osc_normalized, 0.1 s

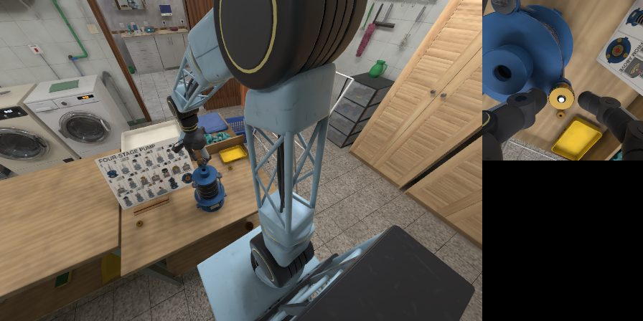R 555 66 1076, -1 -1 -100, 92 39 -1, 34, tips 0 -30 176, 30 125 157, 0 28 178, -30 125 157. Base. Camera 9 163 1631, 58 -35 -73, -51 -86 0

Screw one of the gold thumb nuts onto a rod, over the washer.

[0.004, -0.001, -0.006, -0.001, -0.004, 0.265, 0.54, 0.000, 0.000, 0.000, 0.000, 0.000, 0.000, 0.000, 0.000, 0.000, 0.000, 0.000, 0.000, 0.000, 0.000, 0.000]
